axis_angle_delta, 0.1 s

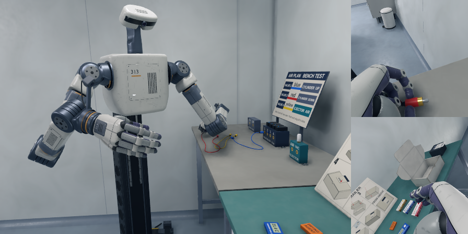R 588 -219 294, 22 92 -31, 97 -24 -3, 96, tips 15 -12 123, 21 106 124, 4 106 125, -13 107 122, -28 104 102. L -166 593 20, -38 28 -88, 53 84 3, 1, tips 16 -34 106, 24 -56 108, 7 -44 68, -10 -40 61, -21 -39 54. Base. Camera 1140 -496 442, -83 53 -18, 55 83 -4

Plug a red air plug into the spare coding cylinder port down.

right position: 0.0 0.0 0.0
left position: 0.5 2.3 2.6; rotation: 0.47 0.18 -0.87 9.2; gripper: 0.0; thumb: 0.2 -0.7 -0.3; index: -0.4 0.6 -0.3; middle: 0.0 0.0 -0.2; ring: 0.0 -0.1 -0.3; little: 0.0 -0.1 -0.2
base: 0.0 0.0 0.0
